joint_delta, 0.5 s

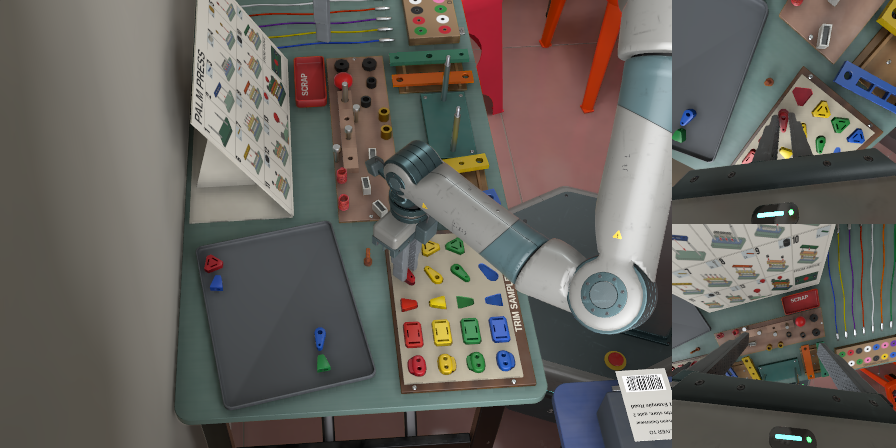R joints 90 4 -100 83 -89 80 -101, 596 85 977, 0 0 -100, 0 -100 0, 128. L joints -13 51 -7 120 47 -92 5, 355 438 756, 0 0 -100, -39 -92 0, 18. Torso joints 784. Camera 170 1288 2029, 21 -57 -80, -95 -32 -2

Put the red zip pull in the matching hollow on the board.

L502496493490493507493497
